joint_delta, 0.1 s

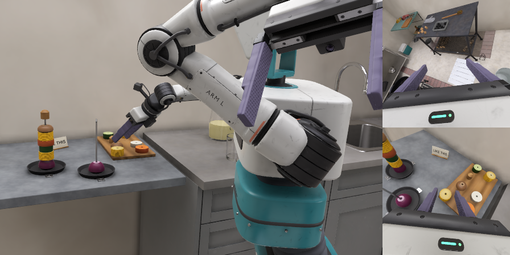R joints 70 85 -73 119 -134 69 69, 518 -484 90, 62 -32 -71, -46 -89 0, 56. L joints 119 -13 21 127 62 99 -91, 131 486 424, 24 71 -66, 78 -55 -31, 128. Torso joints 368. Base. Camera 243 891 494, 1 -97 -25, -100 -3 6

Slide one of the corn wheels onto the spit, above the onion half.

R495502497500496495503500 B500500500
